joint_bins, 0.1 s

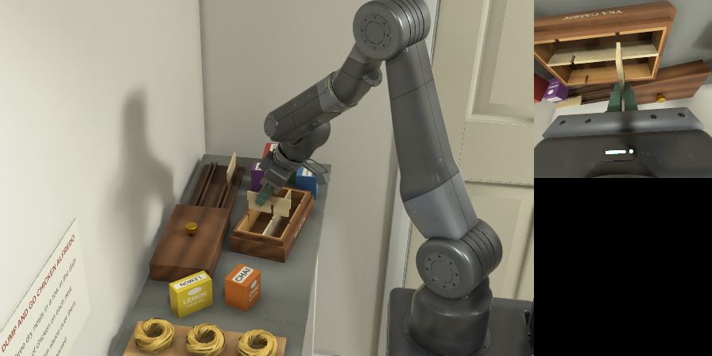R joints 33 32 99 25 25 -43, 469 -293 106, 45 -8 -89, 18 98 0, 4. Torso joints 511. Base. Camera 236 1139 1051, 13 -84 -52, -99 -16 0

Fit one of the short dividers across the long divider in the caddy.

128 129 128 129 127 127 0 128 128 128 128
